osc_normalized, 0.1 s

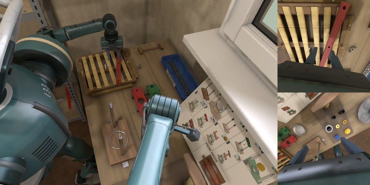R 416 -18 272, 0 0 -100, 0 -100 0, 110. L 220 557 92, 2 -7 -100, 99 14 1, 42. Base. Camera 364 -245 845, 0 60 -80, 100 2 1

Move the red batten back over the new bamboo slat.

[0.000, 0.000, 0.000, 0.000, 0.000, 0.000, -1.00, 0.029, 0.001, 0.000, 0.036, -0.001, -0.020, 0.24, 0.000, 0.000, 0.000]
